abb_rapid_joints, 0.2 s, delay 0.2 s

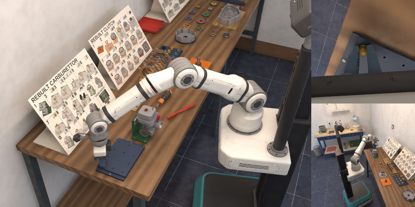R joints -30 52 66 0 62 15, 653 338 886, 0 0 -100, 25 -97 0, 13. Torso joints 464. Base. Camera 287 1340 2119, 11 -75 -66, -99 -14 0
MoveAbsJ [-29.6,51.9,66.3,0.3,61.8,15.2], vmax, fine, tool0;
g_MoveTo 13.1;
Set_torso [464.2];
Set_base [0.0,0.0,0.0];

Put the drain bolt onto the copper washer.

MoveAbsJ [-29.5,50.2,67.0,0.3,62.9,14.6], vmax, fine, tool0;
g_MoveTo 0.0;
Set_base [-0.1,0.0,0.0];
